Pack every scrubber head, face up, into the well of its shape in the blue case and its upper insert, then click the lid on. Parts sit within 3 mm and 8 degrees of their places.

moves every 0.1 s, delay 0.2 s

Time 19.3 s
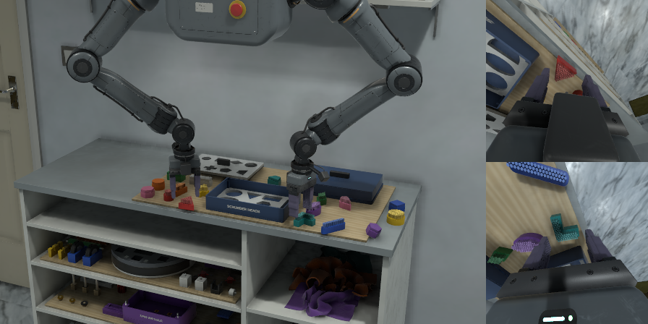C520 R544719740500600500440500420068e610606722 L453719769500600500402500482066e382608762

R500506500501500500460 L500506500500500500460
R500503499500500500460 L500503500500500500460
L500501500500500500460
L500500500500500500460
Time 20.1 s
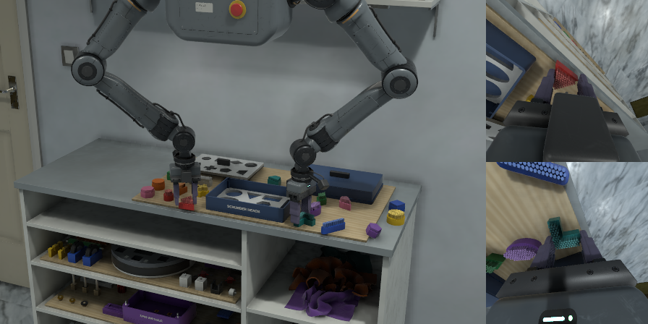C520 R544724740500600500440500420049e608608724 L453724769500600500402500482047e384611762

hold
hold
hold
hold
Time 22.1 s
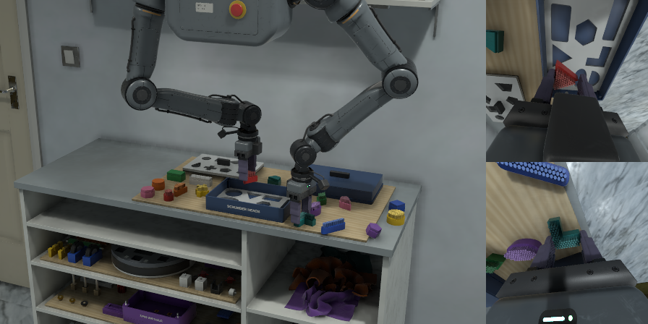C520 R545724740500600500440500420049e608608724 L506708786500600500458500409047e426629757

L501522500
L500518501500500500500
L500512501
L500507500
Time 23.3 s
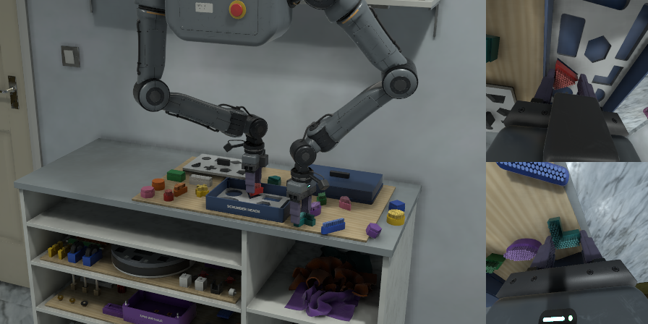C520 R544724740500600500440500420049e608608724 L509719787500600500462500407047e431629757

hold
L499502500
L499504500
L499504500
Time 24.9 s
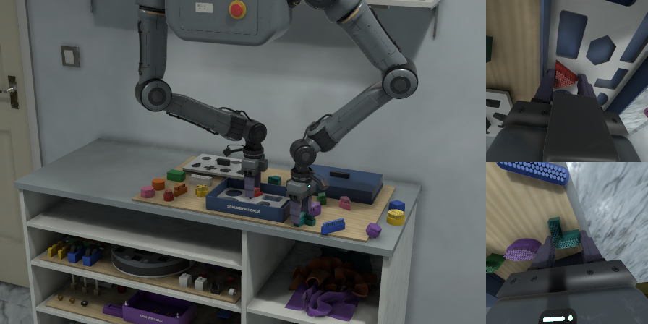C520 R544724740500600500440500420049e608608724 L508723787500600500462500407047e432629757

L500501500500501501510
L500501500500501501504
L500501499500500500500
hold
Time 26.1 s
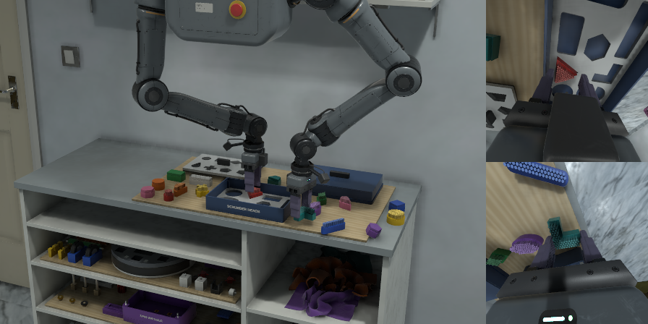C520 R544715739500600500441500419049e613604721 L508715787500600500462500408051e428629757

R482494510500476500500e491506524 L459499531
R475499514500468500500e483512531 L452500536e488495480
R469500515500464500500e476515535 L450500538
R465500517500463500500e470516538 L449500538
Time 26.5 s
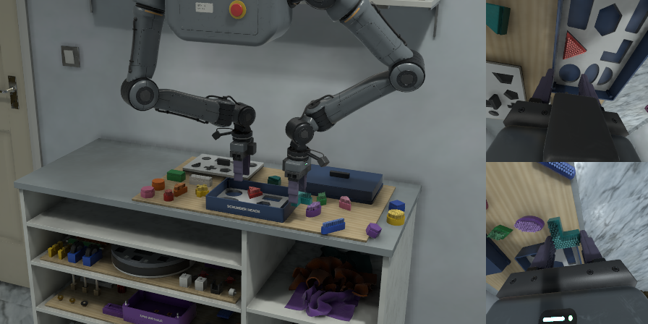C520 R540708742500600500460500408049e612604727 L496711796500600500462500408045e422627753

R464500519500463500500e466514539 L452502537
R464500519500463500500e463511538 L457504533
R464500518500463500500e461507538 L467507524
R464500518500463500500 L478511516
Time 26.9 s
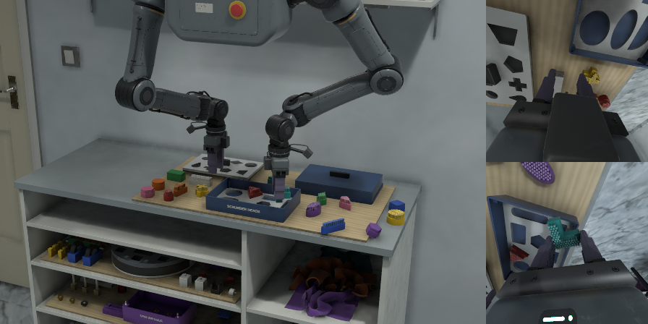C520 R523708750500600500523500403049e595611747 L472712814500600499462500408044e422626745

R467500517500463499500 L488510509
R472499515500464499500 L496505504
R477500511500468500500
R483501509500474501500
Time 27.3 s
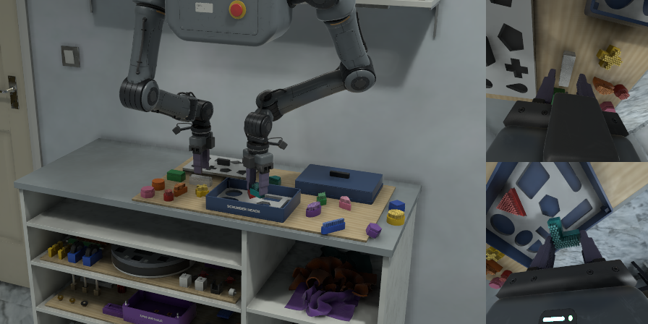C520 R508708758500600500572500431049e578612762 L463715820500600500462500408044e423627747

R489506506500482500500
R494516503500490500500
R497522500
R500521500500499500500
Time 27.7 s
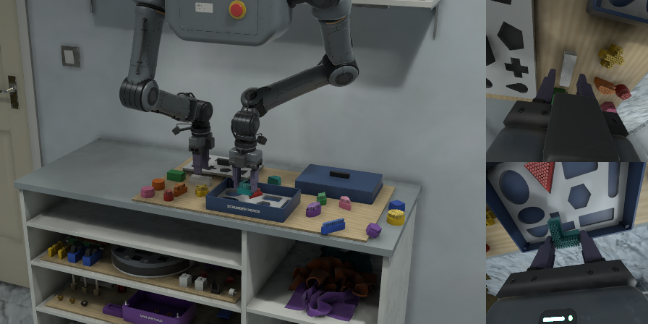C520 R501709762500600500591500459049e572610767 L463715820500600500462500408044e423627747

R500516500
R500510500
R500505500
hold
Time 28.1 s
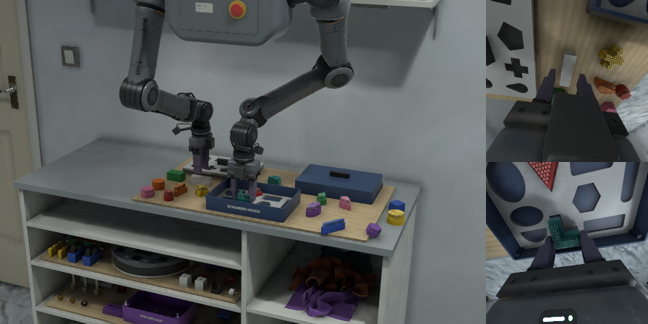C520 R501718762501600500593499462049e568612767 L463715820500600500462500408044e423627747

hold
hold
hold
hold
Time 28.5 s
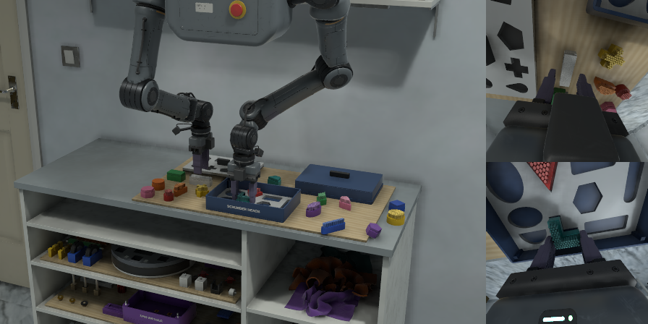C520 R501719762500600500593500462049e568612766 L463715820500600500462500408044e423627747

hold
hold
hold
hold
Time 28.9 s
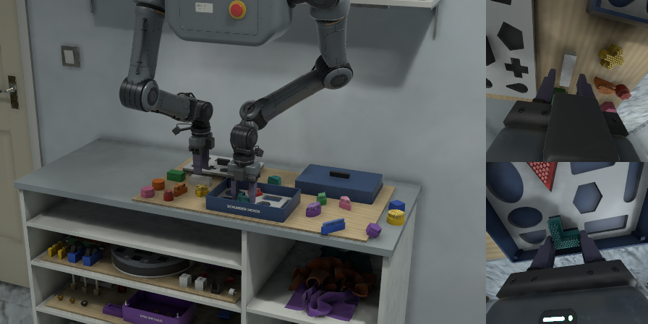C520 R501719762500600500592500462049e568612766 L463715820500600500462500408044e423627747

R499502500 L499503500
R499504500 L498507500
R499504499 L499512500
R500503499 L500516500
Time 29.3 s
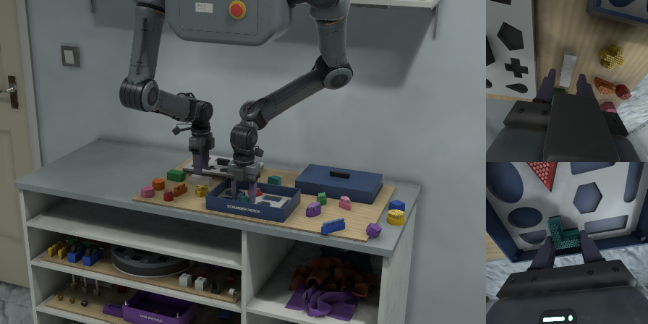C520 R500720762500600500592500462049e567612766 L463716820500600500462500408044e423627747

R500502500 L500515499
R500502500 L500511500500500500460
R500502500 L500506501501500500460
R500503500 L500503500501500500460
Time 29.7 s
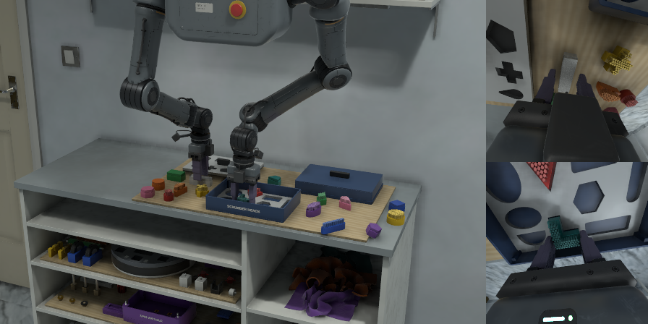C520 R500721762500600500592500462049e567613766 L463723820500600500462500408044e423627750

R500503500
R500504500 L500501500500500500470
R500504501
R500503500 L500500500
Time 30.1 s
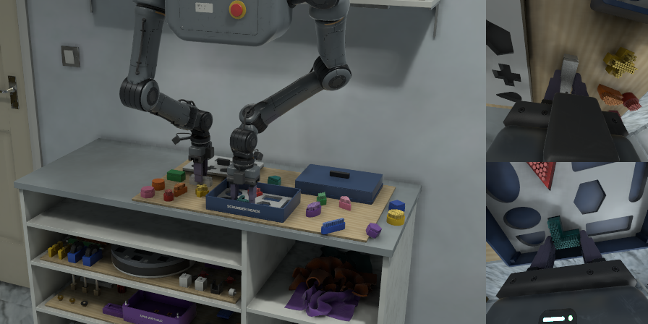C520 R500722761500600500593500462049e566613766 L463724820500600500462500408025e423627750

hold
hold
hold
hold
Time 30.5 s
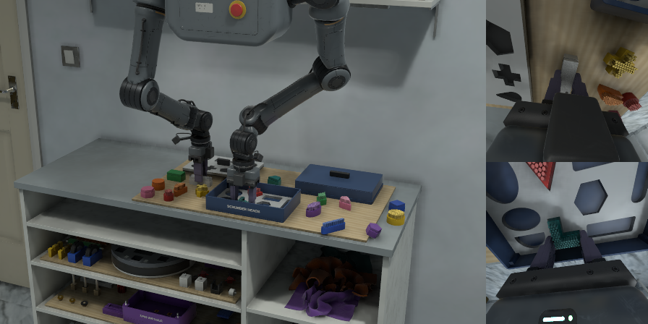C520 R500723761500600500592500462049e566613765 L463724820500600500462500408025e423627750

hold
R501501500500500500510
R501501500500500500504
hold
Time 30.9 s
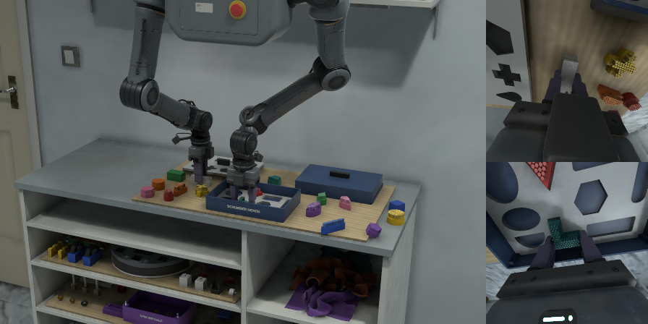C520 R500723761500600500592500462049e566613765 L463724820500600500462500408025e423627750

hold
hold
hold
R499498500 L500499500
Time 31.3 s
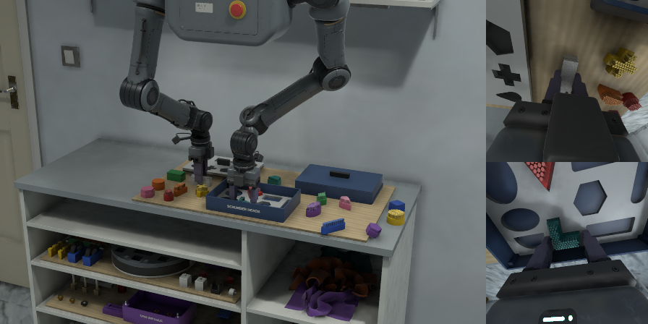C520 R501724761500600500592500462055e566613765 L463724820500600500462500408025e423627750

R499490500 L501490499
R500481501e507494506 L503479497
R504474499500501500500e511492506 L510467489
R508472496500502500483 L519461478
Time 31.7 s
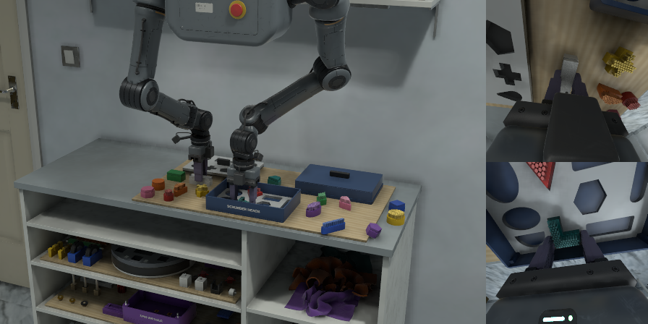C520 R500722761500600500593500462053e567613766 L463722820500600500462500408025e423627750

R520481489500504500500 L530472465
R533493483500507500500 L537488457
R545499478500511500500 L541497453
R550500476500514500500 L541499453
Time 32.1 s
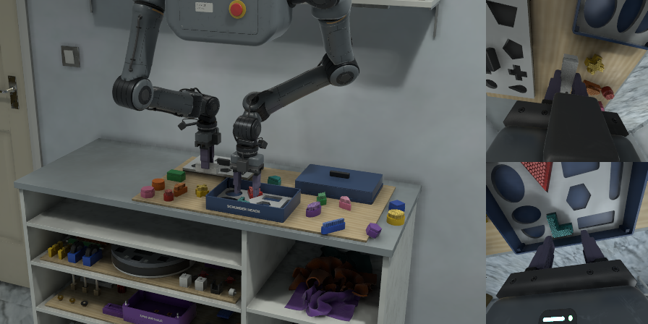C520 R507711758500600500591500458051e579609765 L473707808500600501462501408025e416624744

R553501474499517500500 L541500453
R553501474499519500500e552485463 L540501452
R553500474500519500500e550483455 L540500452
R552500474500518500500e547481447 L540500452
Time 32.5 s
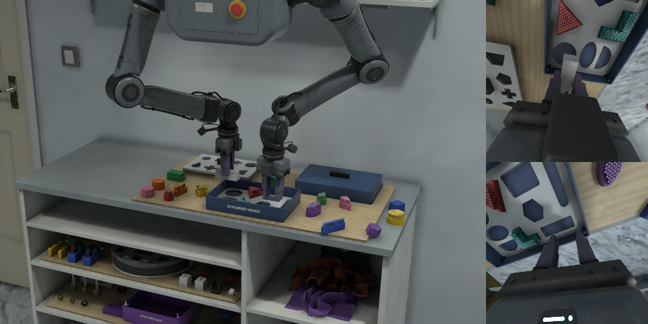C520 R529711748500600500578500438036e602604752 L491707788499600501462501407025e413625753

R552500474500516500500e542478442 L540500453
R552500474500514500500e534475444 L539500455
R547501477501512500500e525475452 L533500461
R539503481501509500500e517480466 L525501470
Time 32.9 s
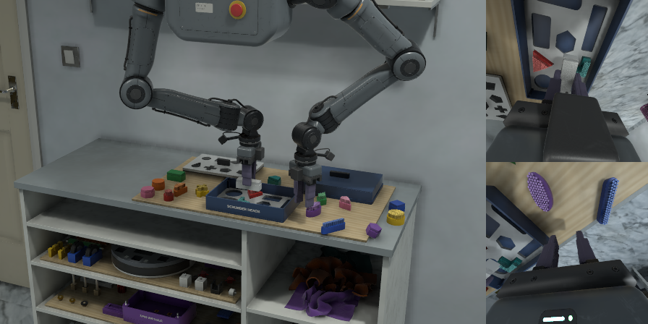C520 R552711736500600499559499419036e620594728 L509707767500600501462501408025e425629760

R526507487500506501500 L515510482
R516510493500503500500 L507519491
R508507497500501500500 L502521497
L500520499
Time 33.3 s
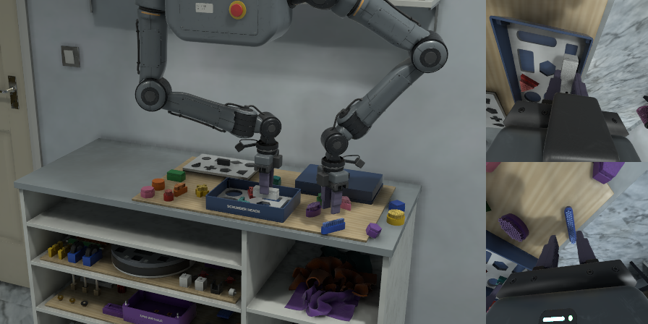C520 R567712729500600500549500413036e624589719 L519709756499600501462501408025e433630759

L501514500
L500509500
hold
L500501500
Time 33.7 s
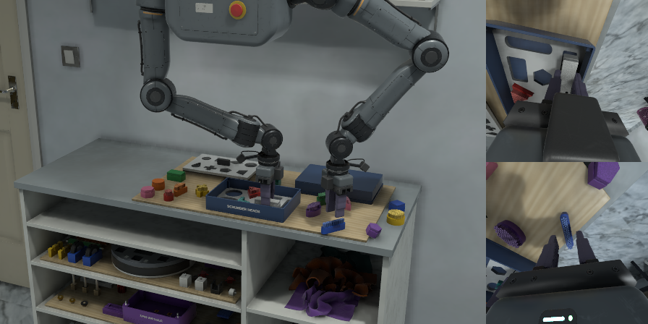C520 R569714728500600500548500412036e625589718 L519718755500600501462500408025e436629756

hold
hold
hold
hold
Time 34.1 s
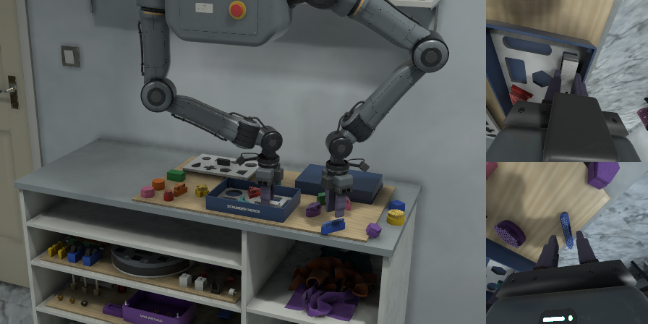C520 R569714728500600500548500412036e625589718 L519719755500600501462500408025e436629755

hold
R499506499 L501502500
R498511498 L501504501
R497515498500499500500 L500503501
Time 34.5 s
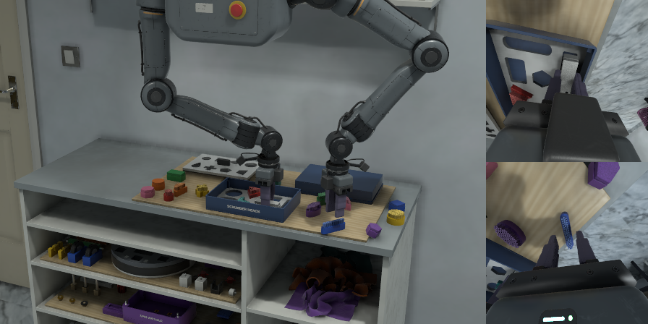C520 R569714728500600500548500412036e625589718 L519719755500600501462500408025e436629755

R499517500 L500502500
R500515500
R500511500500500500464 L500502500
R500506500 L500503500
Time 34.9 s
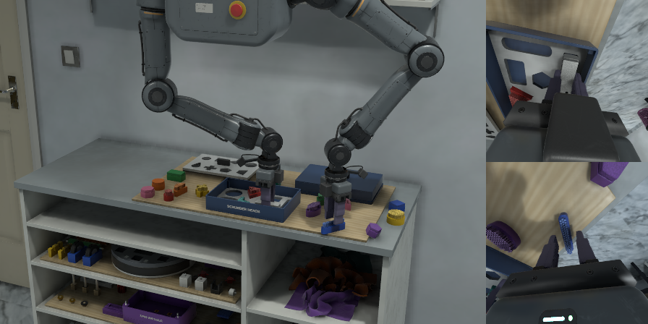C520 R568721728500600500549500413036e622593720 L519720755500600501462500408025e437629755

R500503501 L499503500
L500503500
R500501500 L500504500
L500503500
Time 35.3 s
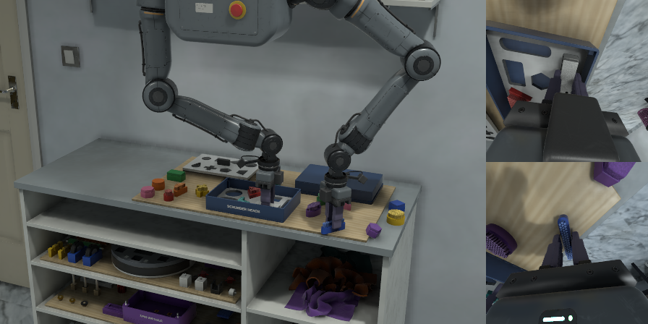C520 R568724728500600499549500413017e620595721 L519721755500600501462500408025e438629755

L500503500
hold
hold
L500501500500500500510
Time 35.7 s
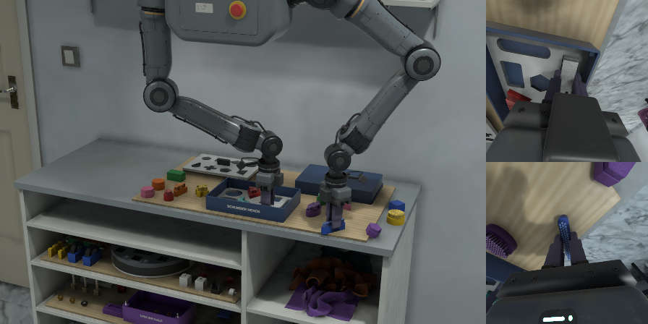C520 R568724728500600499549500413017e620595721 L519723755500600501462500408025e438629755

L500501500500500500504
hold
hold
hold
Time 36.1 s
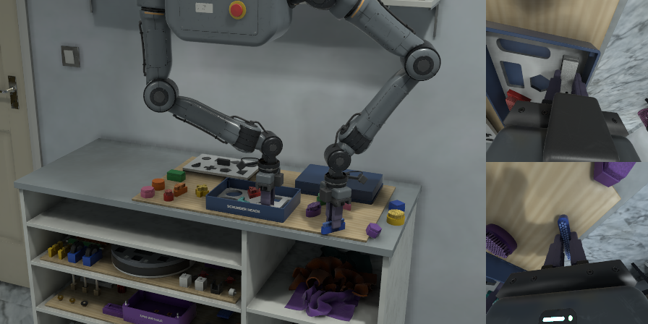C520 R568724728500600499549500413017e620595721 L519723755500600501462500408025e438629755

hold
R500499500 L500497500
R500490500 L500488500
R498478502 L499478501
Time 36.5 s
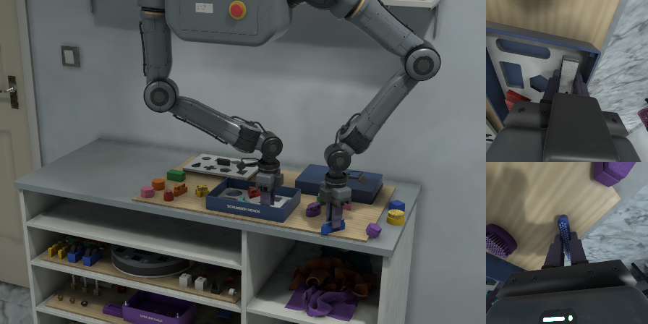C520 R568724728500600499549500413017e620595721 L519723755500600501462500408029e439629755

R492467511500496500500 L495473504500503500500
R484462522500491500500e508486510 L488475507500509500518
R474473534500486500500e498500526 L473486516500518500500
R467488542500481500500e486514540 L459496525500528501500
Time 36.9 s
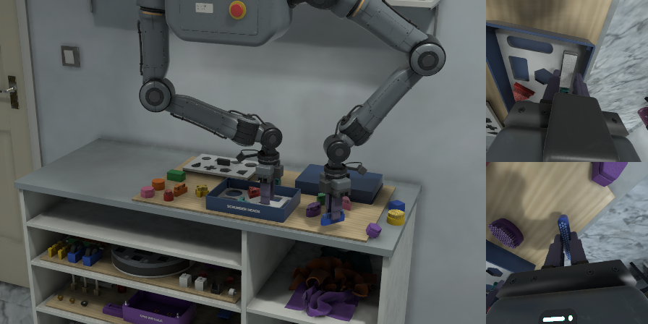C520 R566713731500600500553500415017e624589721 L518713756500600501458501409029e432629758

R461496548500477500500 L448501531500534501500
R462499549499475500500 L447501533500537500500
R464500546499477500500 L446500532500538500500e453484500
R467500544500480500500 L445500533500538500500e457482498
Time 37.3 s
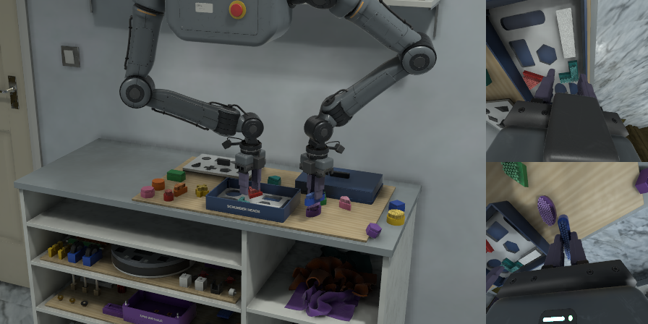C520 R553707747500600500573501432017e619594735 L502711765500600501428500430047e417627762

R473501535500485500500 L445501532499538500500e461482504
R480503526500490499500 L446501533500538500500e465481513
R488511515500494499500 L446500533500538500500
R495520506500497500500 L447500532500537501500
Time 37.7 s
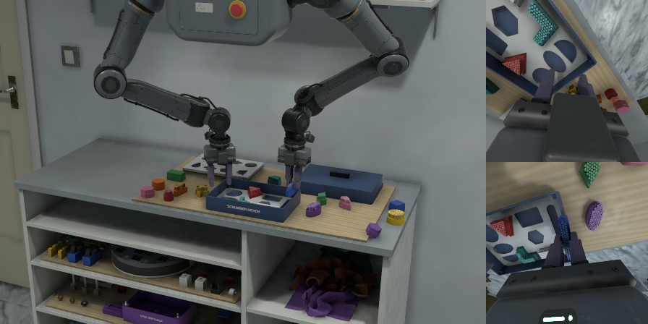C520 R539707766500600499590500457017e605600753 L478711780500600500402500482047e397620763

R499523501 L451501530500534501500
R500519500 L459503525499530500500
R500513500 L470508518499521500500
R501508499 L482511510500512500500
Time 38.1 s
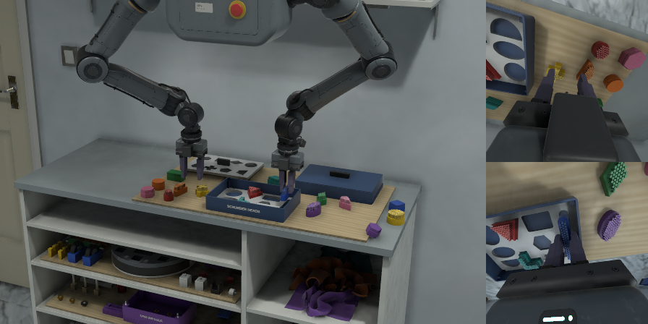C520 R535715770500600499592499462017e599603757 L455711794500600501407500538047e383609775

L493507504500506500500
R500501500
hold
hold
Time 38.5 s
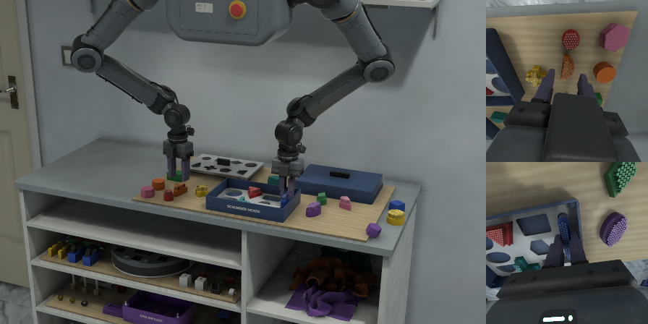C520 R536719770500600499592500462017e597605756 L446714799500600500418500558047e380604782

hold
hold
hold
R500502500 L499506500
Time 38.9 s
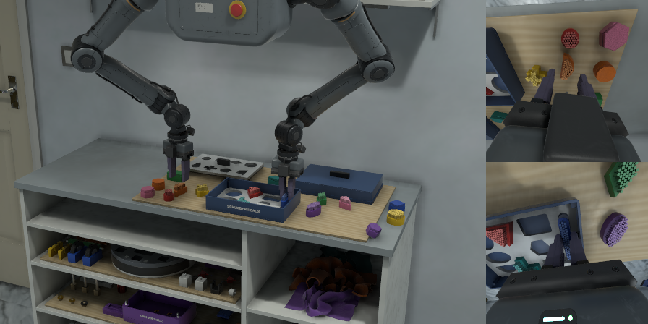C520 R535719770500600499592500462017e597605757 L446714799500600500418500558047e380604782

R500504500 L498511500
R500503499 L499515500
R500502500 L500517500
R501502500 L500515499e506507495
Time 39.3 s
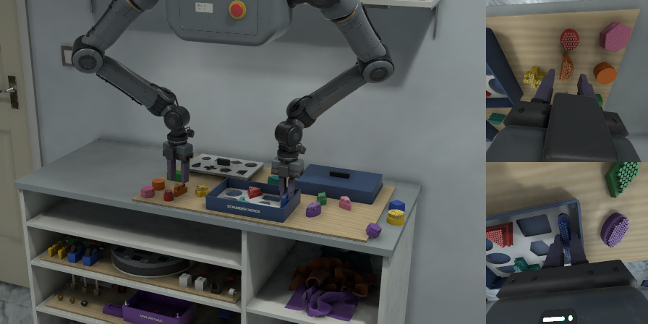C520 R535720770500600499592500462017e597605757 L445717799500600500418500558047e380605782

R500502500 L500511500500500500460
R500502499 L500506500500500500460
R500503500 L500503501500500500460
R500504500
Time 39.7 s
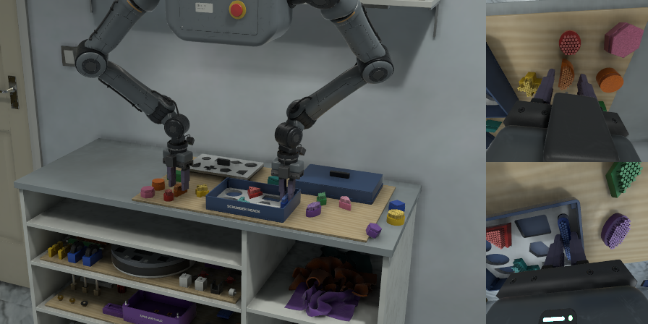C520 R535721770500600499592500462017e596605756 L445723799500600500418500558047e383608780

R499504500
R500503500
R500503500
hold
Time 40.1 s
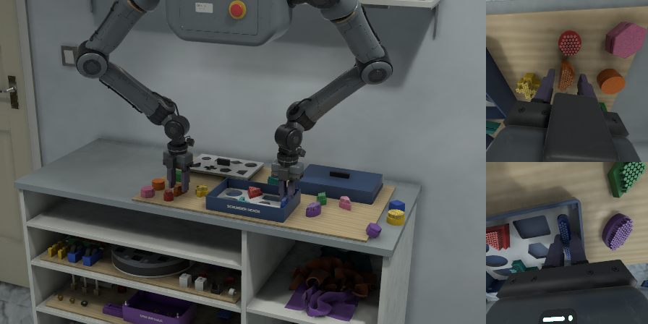C520 R535722770500600499592500462017e595606756 L445724799500600500418500558047e384608780

hold
L500500500500500500466
hold
hold
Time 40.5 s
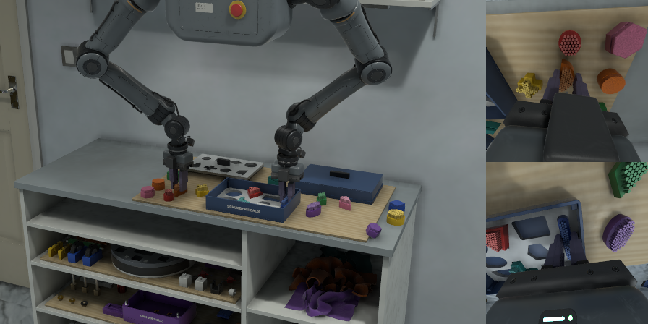C520 R535723770500600499592500462017e595606756 L445724799500600500418500558028e384608780

hold
R500501500500500500510
R500501500500500500504
hold
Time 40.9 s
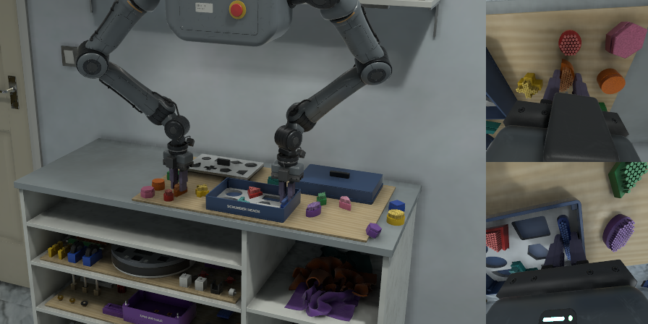C520 R535723770500600499592500462017e595606756 L445724799500600500418500558028e384608780

hold
hold
hold
R500494500 L499494499
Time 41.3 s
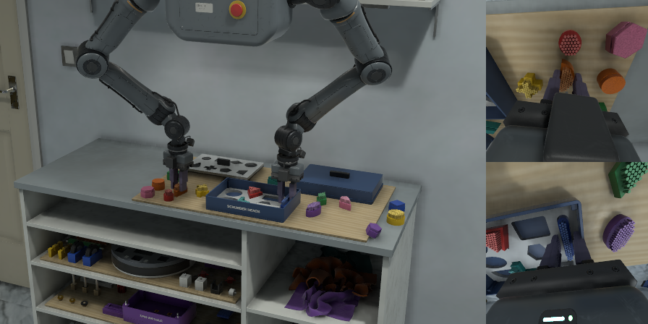C520 R535723770500600499592499462023e595606756 L445724799500600500418500558028e384608780

R500484500 L499482500
R502476500 L501471499500498500500
R505473498500502500500e514488501 L504462497500493500500
R514478493500507500533 L510467492500484500500
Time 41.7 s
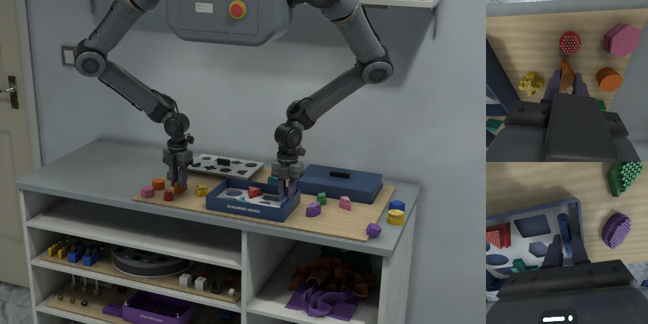C520 R535718770500600499592500462021e598604756 L445718799500600500418500557028e380605781

R527490486500513500500 L516483488500474500500
R537499480500517500500 L525495481499466500500
R539502479500518500500 L531499476500462501500e519522464
R533505483500516500500 L533500474500461501500
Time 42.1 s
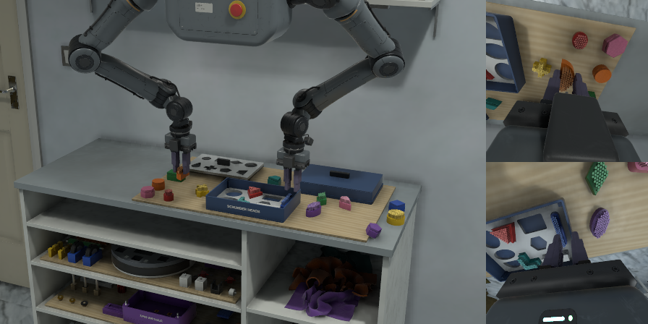C520 R542711767500600500588500452021e606600752 L449708796500600500407500537028e379605777

R522509488500511500500 L534500473500461500500
R511509494500506500500 L534500474500462500500
R504505499 L534500474500462500500
L533500475501461500500
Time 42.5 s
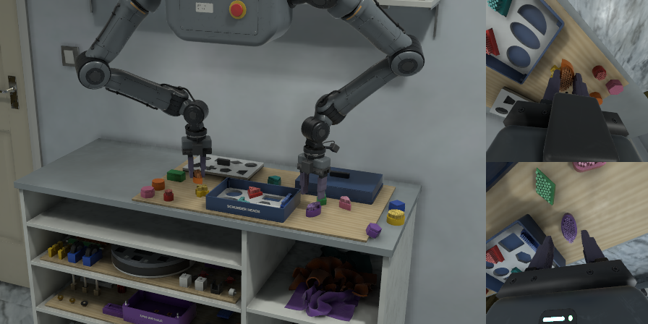C520 R556714759500600500574500432054e615596740 L466707784500600500404500471028e390615759

L529500477501461500500
L524500482500465500500
L519500486500470500500
L513505490500478500500
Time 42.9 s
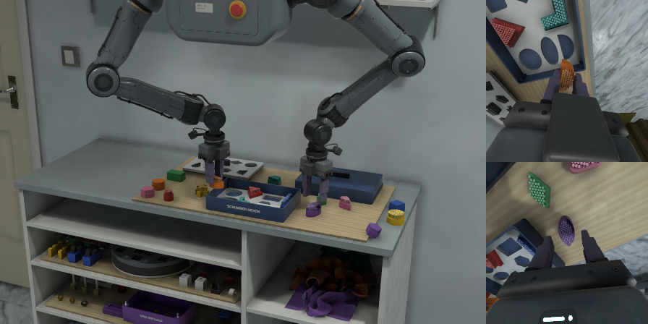C520 R557714759500600500573500432054e615596740 L479707773500600500437500422028e398619756

L507515495500488500500
L503521498500495500500
L501522499
L500518500
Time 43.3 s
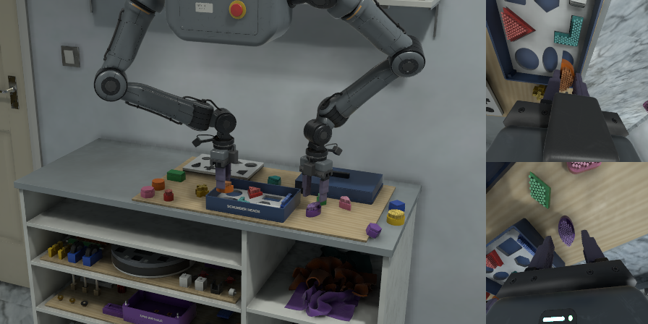C520 R557714759500600500573500432054e615597740 L484712769500600500461500408028e403622755

L500511500
L499505500
L500502500
hold
